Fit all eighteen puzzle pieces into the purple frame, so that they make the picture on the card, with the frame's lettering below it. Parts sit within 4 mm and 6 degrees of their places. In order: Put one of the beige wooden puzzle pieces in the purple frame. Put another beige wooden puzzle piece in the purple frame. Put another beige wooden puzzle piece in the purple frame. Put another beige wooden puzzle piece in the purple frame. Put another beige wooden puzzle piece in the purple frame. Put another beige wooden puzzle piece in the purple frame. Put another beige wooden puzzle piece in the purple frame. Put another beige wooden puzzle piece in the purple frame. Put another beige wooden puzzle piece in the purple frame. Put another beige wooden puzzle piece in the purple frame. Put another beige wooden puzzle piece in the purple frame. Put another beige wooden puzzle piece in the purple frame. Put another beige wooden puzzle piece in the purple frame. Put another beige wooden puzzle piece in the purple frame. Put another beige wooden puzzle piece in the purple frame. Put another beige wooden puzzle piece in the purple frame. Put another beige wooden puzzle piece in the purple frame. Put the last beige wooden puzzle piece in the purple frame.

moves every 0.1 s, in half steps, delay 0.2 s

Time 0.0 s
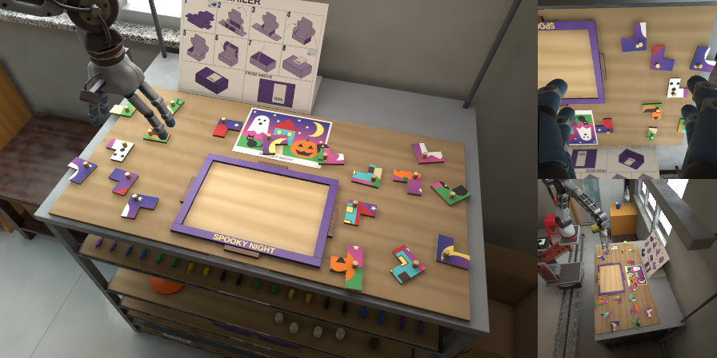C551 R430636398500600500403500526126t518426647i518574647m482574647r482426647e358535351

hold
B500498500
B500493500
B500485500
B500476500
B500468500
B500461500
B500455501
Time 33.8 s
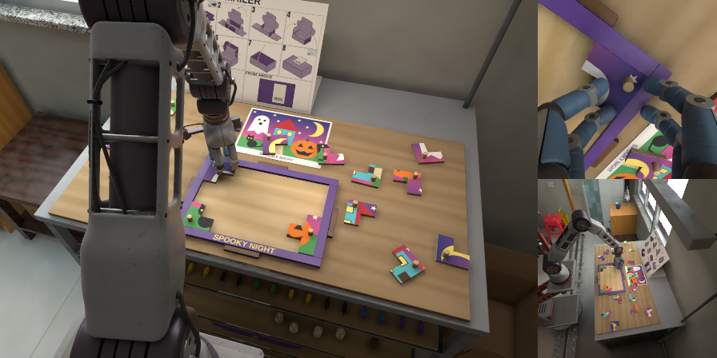C551 R469688416500600501464499593033t519475646i518524647m482523647r482477647e465552357

R500476500
R500468500
R495462507
R488464517
R475470542500502500500
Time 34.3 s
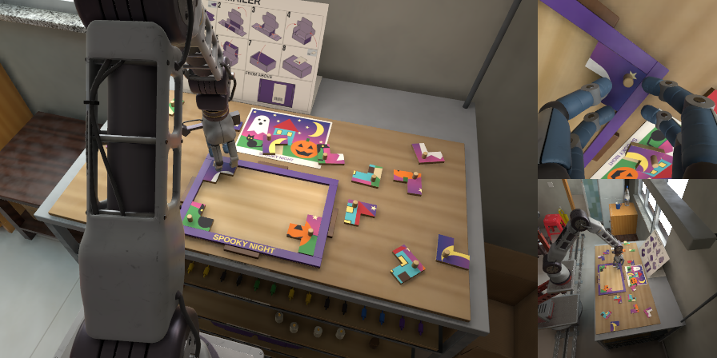C551 R469683416500600501464499593031t519476647i518524647m482524647r482476647e465549354

R460478567
R443488594500504500500
R430496613500504500500
R425500622500504500500
R422502625500504500500
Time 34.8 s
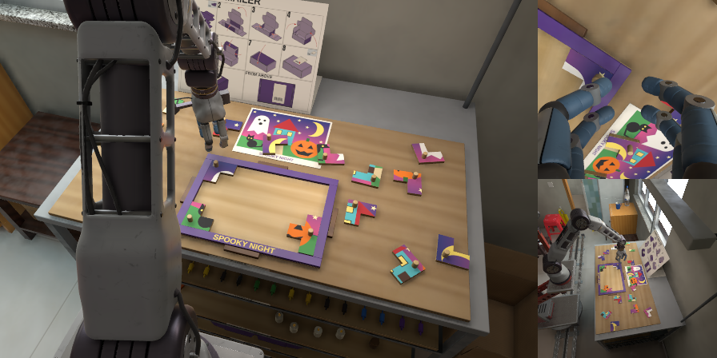C551 R460677432500600501466499594031t519476647i518524647m482524647r482476647e459556361

R422502625500504500500
R423506626
R430510616501504502500
R441516598
R456518573
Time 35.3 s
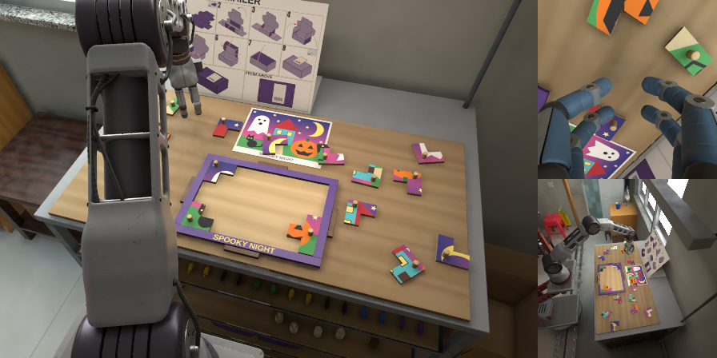C551 R440678462500600499469501595031t519476647i518524647m482524647r482476647e449582378

R472520547
R485514526503502500500
R495508512
hold
R500500500
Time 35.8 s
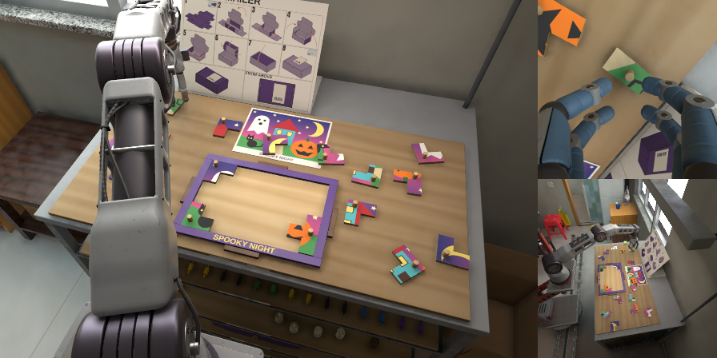C551 R432682476500600500471500596031t519476647i518524647m482524647r482476647e445600385

hold
R500500500t500502500i500498500m500498500r500502500
R500512500t500505500i500495500m500495500r500505500
R499522498
R500530497t500505500i500495500m500495500r500505500
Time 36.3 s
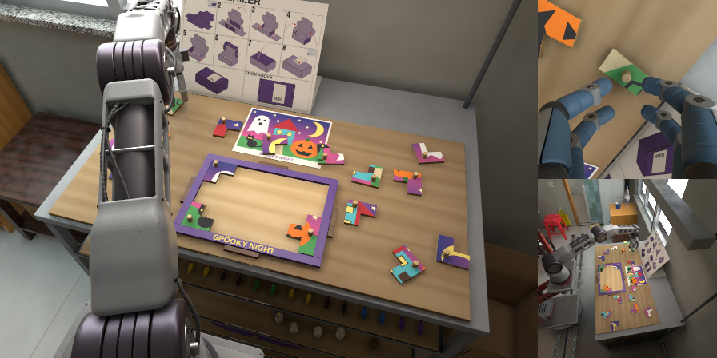C551 R432683476500600500471500596030t519477647i518523646m482523647r482477647e445600385

R500526497t500505500i500495500m500495500r500505500
R500520500t500505500i500495500m500495500r500505500
R500512500t500505500i500495500m500495500r500505500
R500506500t500505500i500495500m500495500r500505500
R500502500t500504500i500495500m500495500r500505500
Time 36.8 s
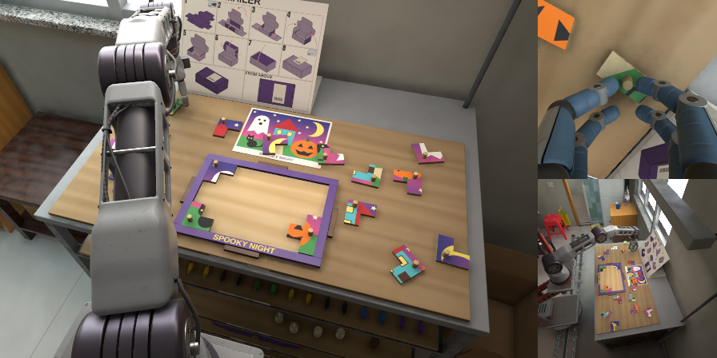C551 R432689476500600500471500596014t519485647i518516647m482516647r482484647e445602385

Rt500503499i500495499m500495499r500505499
Rt500506497i500491496m500492496r500508496
Rt500509496i500487494m500489495r500511495
hold
Rt500509496i500487495m500492497r500508497
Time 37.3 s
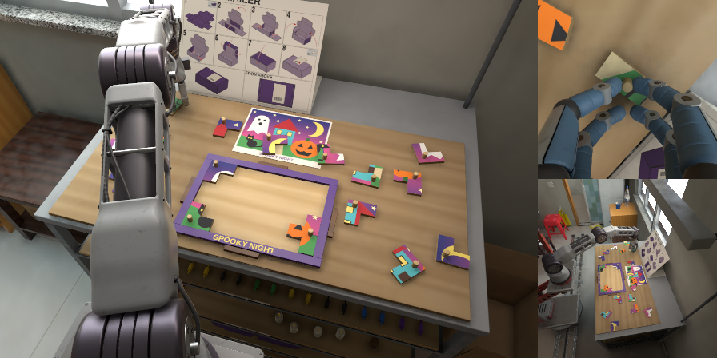C551 R432689476500600500471500596007t519488646i518512646m482507645r482492645e445602385

Rm500493497
hold
R500492500
R500480500
R500466500
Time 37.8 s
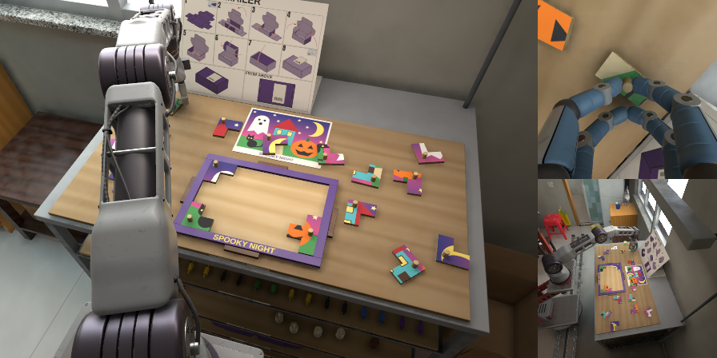C551 R432689476500600500471500596007t519489646i518512646m482506644r482494644e445602385

R500458500
R502458493500498500500
R507464481500492500500
R518474459500480500500
R530482433500466500500
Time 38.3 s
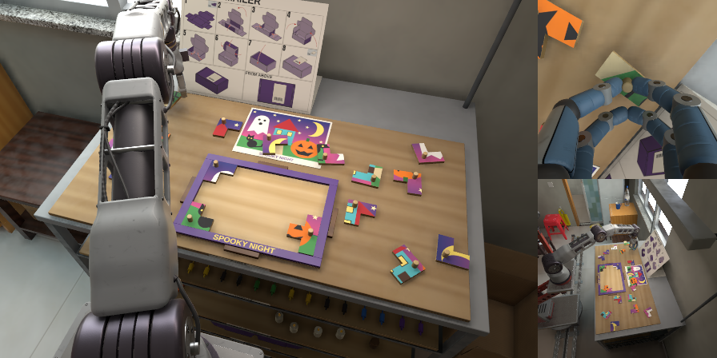C551 R432680475500600500470500595007t519489646i518512646m482506644r482494644e446595383

R541488406499452498500
R550494385499442498500
R551500374497438500500
R552500368498436501500
R552502368497436500500
